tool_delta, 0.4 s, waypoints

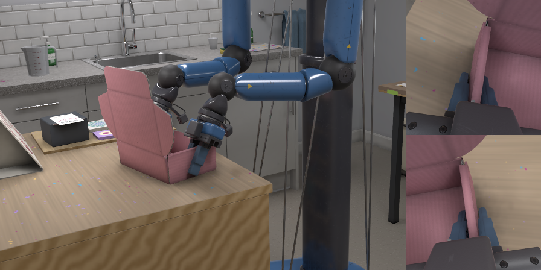R -200 457 1443, -42 83 -36, -64 1 77, 18. L -56 461 1273, -41 85 -33, -64 -1 77, 18. Base. Camera 484, -2 28 96, 100 5 0

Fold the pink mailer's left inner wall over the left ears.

R498502506499501500499 L501499503501504500500 B500500500
